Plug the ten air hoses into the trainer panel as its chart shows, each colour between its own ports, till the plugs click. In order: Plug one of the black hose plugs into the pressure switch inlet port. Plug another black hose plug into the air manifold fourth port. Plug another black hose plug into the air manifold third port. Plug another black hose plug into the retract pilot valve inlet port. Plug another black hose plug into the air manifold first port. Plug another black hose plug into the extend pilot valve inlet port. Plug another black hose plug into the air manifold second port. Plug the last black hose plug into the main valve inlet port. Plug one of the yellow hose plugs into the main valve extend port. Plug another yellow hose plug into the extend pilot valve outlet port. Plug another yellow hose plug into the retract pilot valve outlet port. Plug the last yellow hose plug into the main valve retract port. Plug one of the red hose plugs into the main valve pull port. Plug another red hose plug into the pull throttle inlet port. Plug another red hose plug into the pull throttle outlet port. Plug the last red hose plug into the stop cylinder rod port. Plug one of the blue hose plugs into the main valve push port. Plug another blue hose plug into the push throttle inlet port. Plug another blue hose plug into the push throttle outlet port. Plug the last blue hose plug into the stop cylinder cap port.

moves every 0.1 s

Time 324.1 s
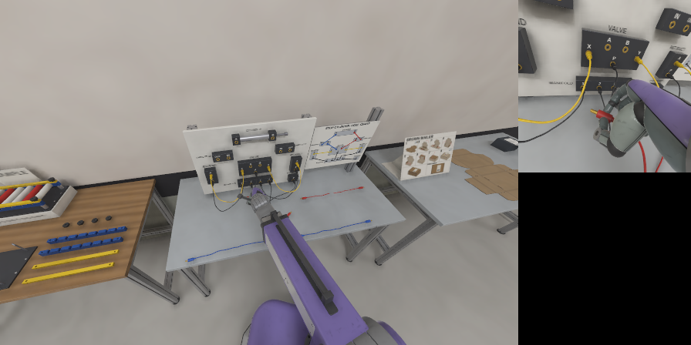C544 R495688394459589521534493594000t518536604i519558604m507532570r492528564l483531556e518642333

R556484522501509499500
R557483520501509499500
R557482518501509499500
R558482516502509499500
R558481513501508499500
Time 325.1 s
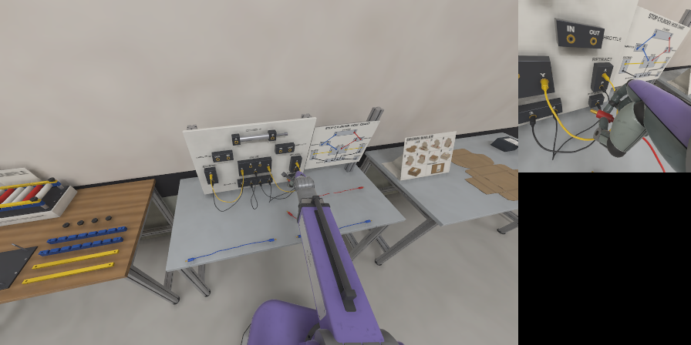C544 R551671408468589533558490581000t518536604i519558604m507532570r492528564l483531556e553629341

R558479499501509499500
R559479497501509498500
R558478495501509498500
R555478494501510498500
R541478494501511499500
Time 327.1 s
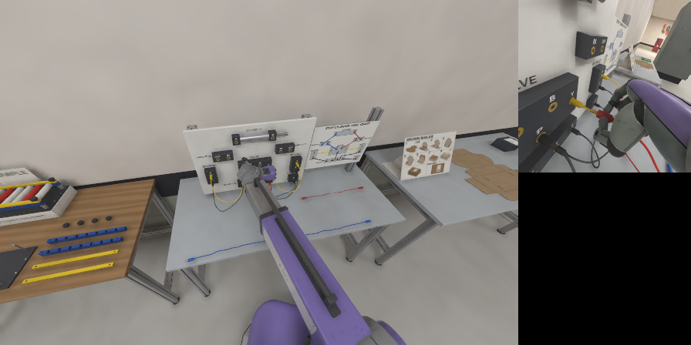C544 R516672422504588547594481528000t518536604i519558604m507532570r492528564l483531556e499632365

R479506524
R490504520500502501500
R497501511
R500500504t500508494i502491494
R501499500501500500500t500505497i501494497
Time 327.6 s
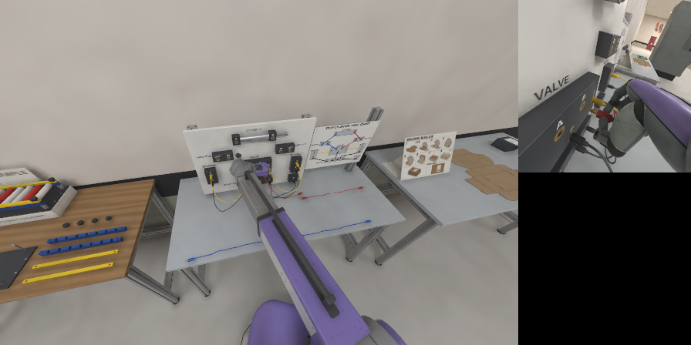C544 R509674430506588547595481524000t518536604i520558604m507532570r492528564l483531556e492634374

hold
Ri500493496
hold
hold
hold
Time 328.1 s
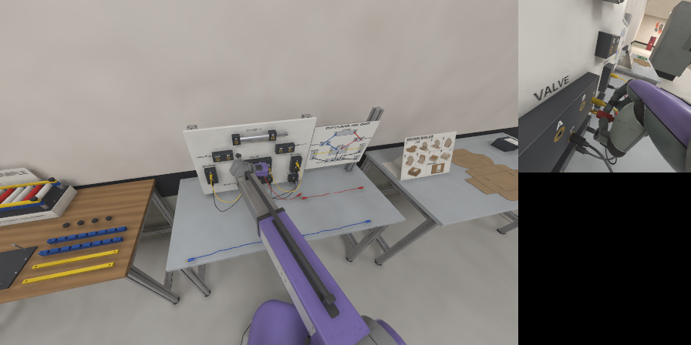C544 R510674430506588547595481523000t518536604i519559605m507532570r492528564l483531556e492634374

hold
R500498502498503501500
R499497505497505501500
R498497507497504501500
R499498506
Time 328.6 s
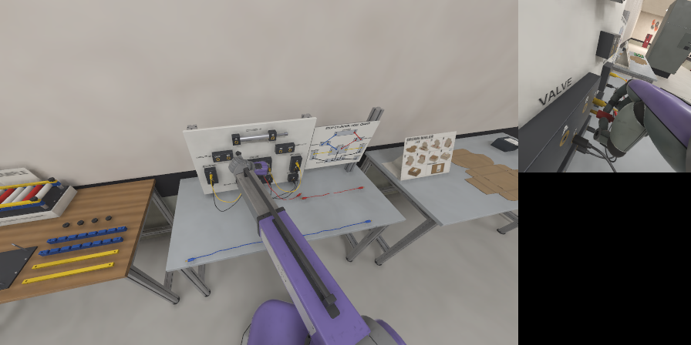C544 R509674432507589544596483520000t518536604i519559605m507532570r492528564l483531556e490633378

R500498505
R500498504
R500498503
R500499502
R500499502
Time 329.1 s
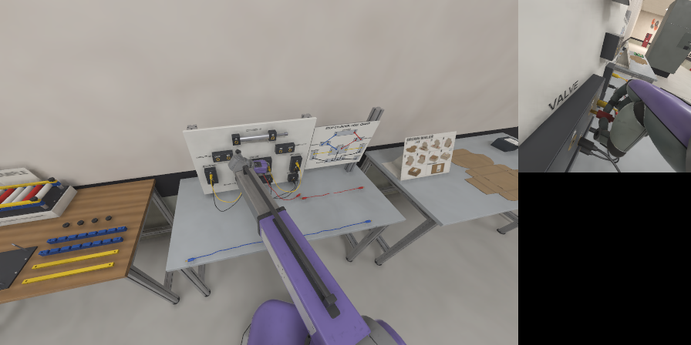C544 R509673434507590544597483520000t518536604i519559605m507532570r492528564l483531556e490633381

R500499502
hold
hold
R501499500t500506496i501492495
Rt500507495i501490494
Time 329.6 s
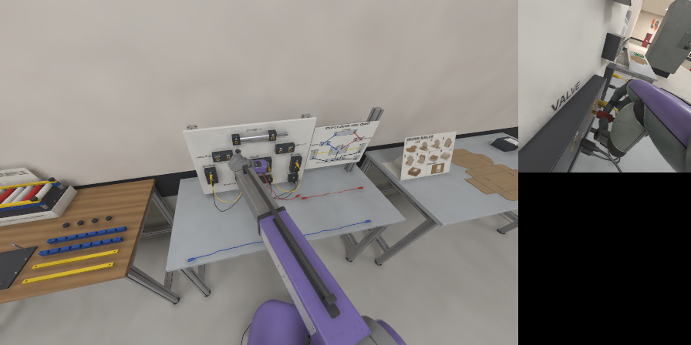C544 R508673435507590544597483520000t518536604i519559604m507532570r492528564l483531556e490633381

Rt500506496i501492495
Rt501505497i502493496
Ri502492495
R500499500t501506496
R500499502t501507495i501490494
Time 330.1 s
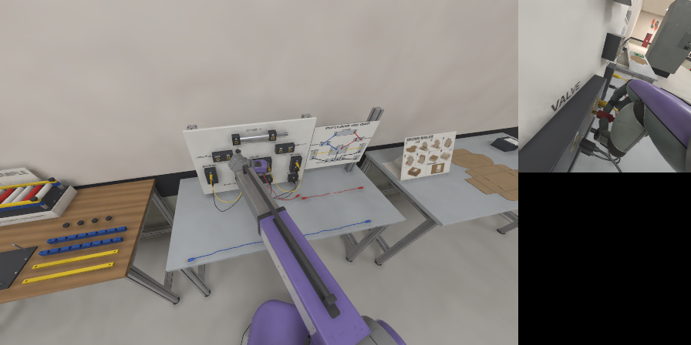C544 R508673435507590544597483520000t518536604i520559604m507532570r492528564l483531556e490633381

R500499503t501509494i502489493
R500499504t501511493i502488492
R499499505t502512492i502486491
R498500506t502514491i498486491
R497500506t503515490
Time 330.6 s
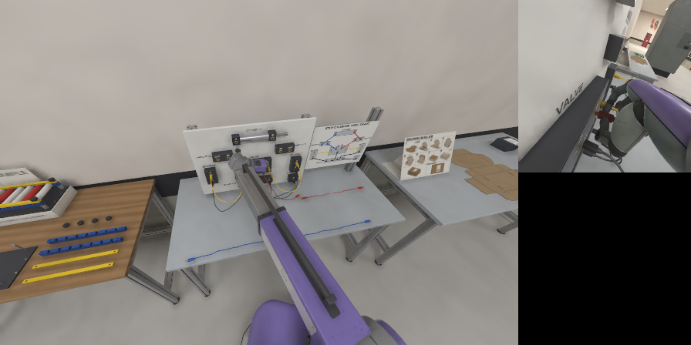C544 R508673437507589544597483519000t516536604i520558603m507532570r492528564l483531556e489633383

R499500507t504515490
R499500507
R499500507
hold
hold
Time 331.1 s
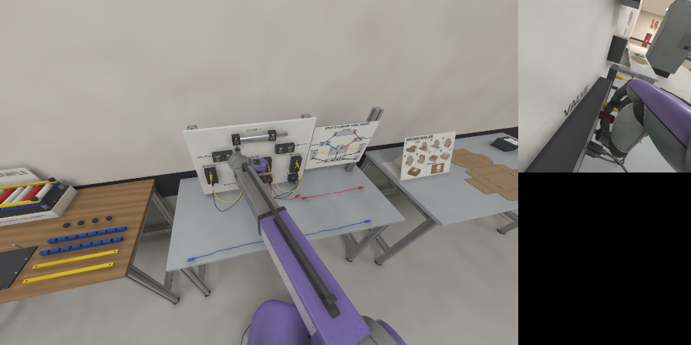C544 R507673439507589544597483519000t516537604i519558603m507532570r492528564l483531556e489633385

hold
hold
hold
R501500501
R502500498
R502500496
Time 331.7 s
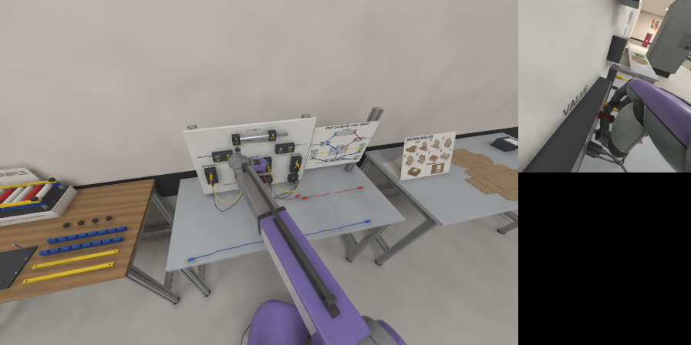C544 R508673438507589544597483520000t516536604i519558603m507532570r492528564l483531556e489633384

R502499496
Rt504513490i503488493
R502499497t504515489i503487492
Rt503515489
hold
